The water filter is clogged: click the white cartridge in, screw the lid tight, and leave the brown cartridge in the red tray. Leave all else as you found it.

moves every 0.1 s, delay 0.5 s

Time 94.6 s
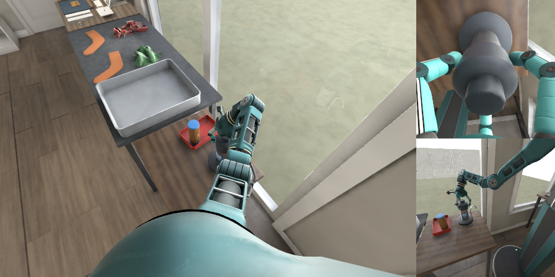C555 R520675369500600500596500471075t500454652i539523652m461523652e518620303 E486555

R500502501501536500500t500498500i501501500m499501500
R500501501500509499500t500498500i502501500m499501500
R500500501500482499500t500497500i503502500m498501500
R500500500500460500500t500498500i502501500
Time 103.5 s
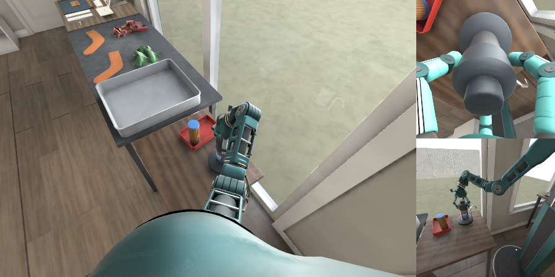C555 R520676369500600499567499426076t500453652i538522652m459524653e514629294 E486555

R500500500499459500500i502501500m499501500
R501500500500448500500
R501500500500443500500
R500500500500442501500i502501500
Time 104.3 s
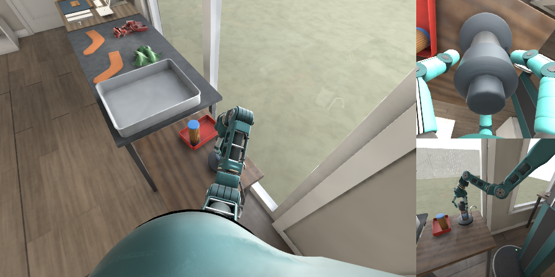C555 R520676369501600500551499414085t500449652i543525653m455526653e512631292 E486555

R500499499500492500500t500499500i496498500m504497500
R500500500500520500500t500502499m503498499
R500500500500541500500t500508499i492495498m509495498
R500500499500552500500t500513498i486492497m515491497
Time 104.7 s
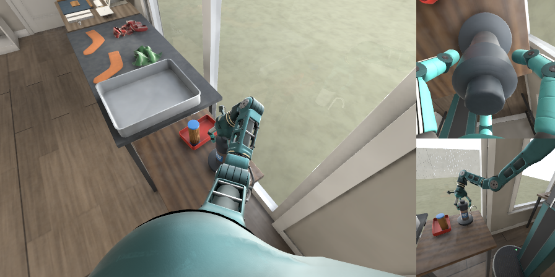C555 R520676369500600500598500479085t500449652i544525653m455526653e517621302 E486555

R500500499500557500500t500513498i484491496m517490496
R500500500500558500500t500510499i489493498m513493498
R499499500500558500500t500503500i496498500m504498500
R499499500500556500500t500499500i501501500m499500500
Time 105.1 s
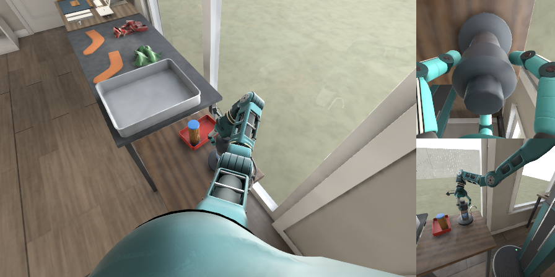C555 R520676369500600500600500496079t500451652i540523653m458524653e518618305 E486555

R499500501500549500500t500498500i501501500m499501500
R499500501500535499500t500498500i502501500m498501500
R499500500500507499500t500497500i502501500m498501500
R499500500500481500500i502501500m498501500
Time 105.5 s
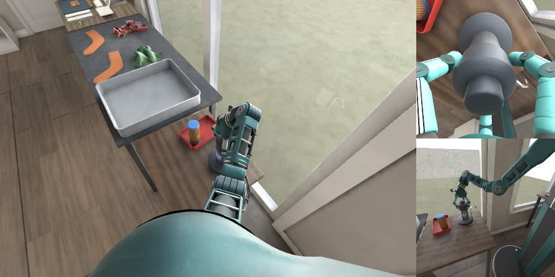C555 R520676369500600500568500426076t500453652i538522652m459524652e514629294 E486555

R500500500500460500500m499500500
R501500500500448500500
R501500500500443500500i502501500
R500500500500442501500
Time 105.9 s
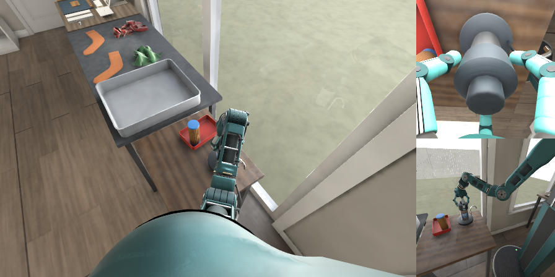C555 R520676369500600500506500400081t500451652i541524653m456525653e508634289 E486555

R500500500500442501500
R500499501500444501500t500503500i497498500m502499500
R500499501500452500500t500505500i496498500m504498500
R500499500500463500500t500505500i496498500m504498500
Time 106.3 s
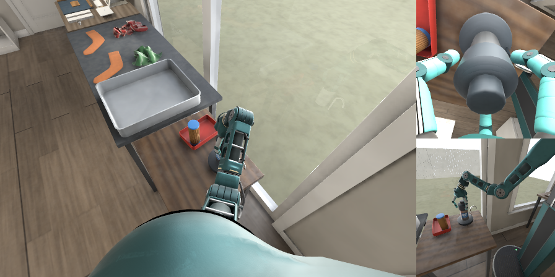C555 R520676369500600500551500414085t500449652i543525653m455526653e512631292 E486555

R500500499499479500500t500499500i496497500m504497500
R500499499499492500500t500501500i499499500m501499500
Rt500507499i494496499m507496499
Rt500512498i488493497m512493497
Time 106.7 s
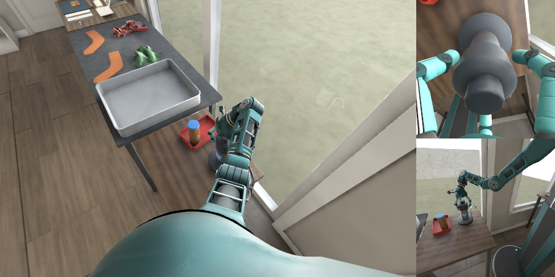C555 R520676369500600500598500479085t500450652i544525653m455526653e517621302 E486555

R500500500500503500500t500514498i484490496m515491497
R500500500500514500500
R500500500500527500500
R501500500501542500500
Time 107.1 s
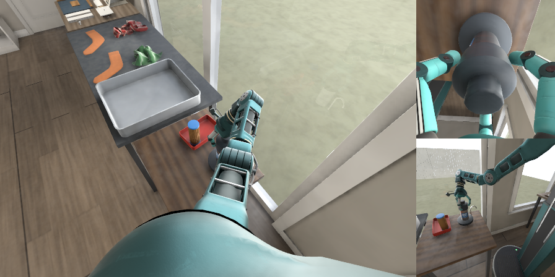C555 R520676369500600500599500514079t500451653i540523653m458524653e518614308 E486555

R500500500501552500500
R500500500500557500500
R500500500500558500500t500510499i489493498m511493498
R500500500500557499500t500503500i496498500m504498500
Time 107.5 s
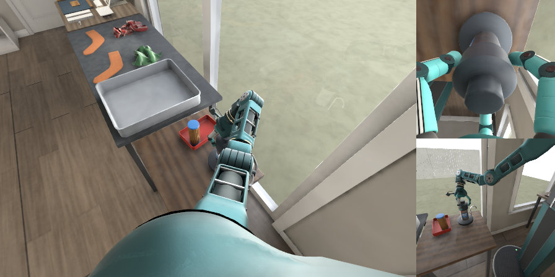C555 R520676369500600499600500507076t500453652i539522652m460523652e518615307 E486555

R499499501500556499500t500499500i501500500m499500500
R499499501500548500500t500499500i501501500
R499500501501535500500t500498500i501501500m499501500
R499501501500508500500t500497500i501501500m499501500
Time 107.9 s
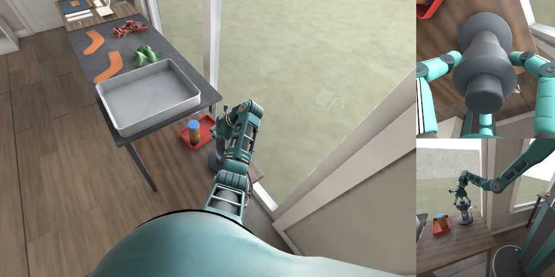C555 R520676369500600500581500442076t500453652i539522652m460523652e515627297 E486555

R500501500500481500500i502501500m498501500
R500500500499459500500
R500500499500447500500
R501500500500443500500i502501500
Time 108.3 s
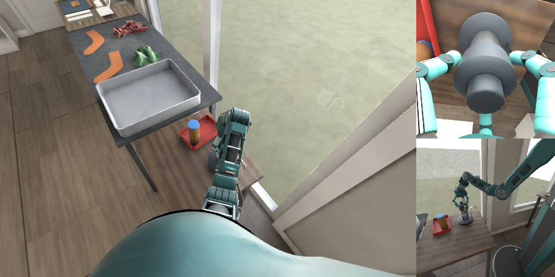C555 R520676369500600500517500401080t500452653i541523653m458525653e509633289 E486555

R500500500500442501500
R500499501500442501500
R500500501500444501500t500503500i497498500m502499500
R500500500500452501500t500505500i496498500m504498500
